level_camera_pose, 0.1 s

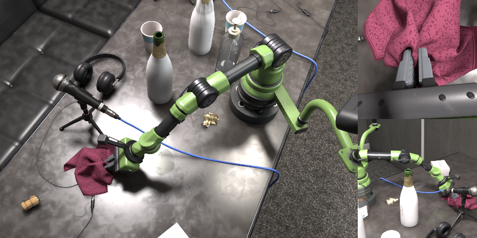R -173 999 429, -69 72 -8, -11 0 99, 8. Camera 1766, 3 86 51, 100 -4 0
R457750357431572492489500599008

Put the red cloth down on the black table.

R457746357432573493490500599004
